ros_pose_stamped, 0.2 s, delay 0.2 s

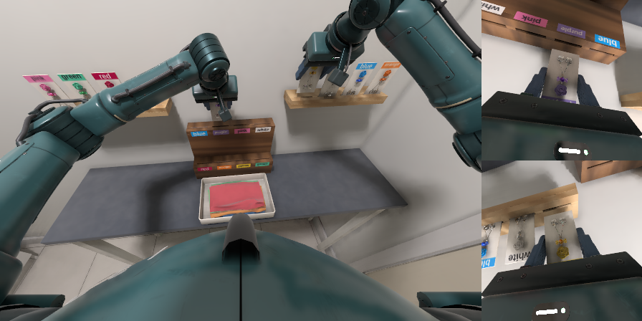R 589 -194 372, 65 7 -75, -10 99 0, 55. L 580 70 283, 61 6 -79, -11 99 -1, 55. Base. Head 0 48. Camera 108 0 543, 67 0 -74, 0 -100 0
right_pose: {position: {x: 0.5885, y: -0.1944, z: 0.3722}, orientation: {x: -0.046, y: 0.935, z: 0.020, w: 0.350}}
right_gripper: {position: 0.0546}
left_pose: {position: {x: 0.5800, y: 0.0704, z: 0.2829}, orientation: {x: -0.053, y: 0.944, z: 0.012, w: 0.325}}
left_gripper: {position: 0.0546}
base: {forward: 0.0000, left: 0.0000, turn_left: 0.000}
head: {pan: 0.000, tilt: 0.836}

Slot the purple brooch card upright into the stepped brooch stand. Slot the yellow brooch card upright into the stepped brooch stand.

right_pose: {position: {x: 0.5885, y: -0.1944, z: 0.3722}, orientation: {x: -0.046, y: 0.935, z: 0.019, w: 0.350}}
right_gripper: {position: 0.0518}
left_pose: {position: {x: 0.5791, y: 0.0737, z: 0.2671}, orientation: {x: -0.053, y: 0.944, z: 0.012, w: 0.325}}
left_gripper: {position: 0.0518}
base: {forward: 0.0000, left: -0.0002, turn_left: 0.000}
head: {pan: -0.001, tilt: 0.833}
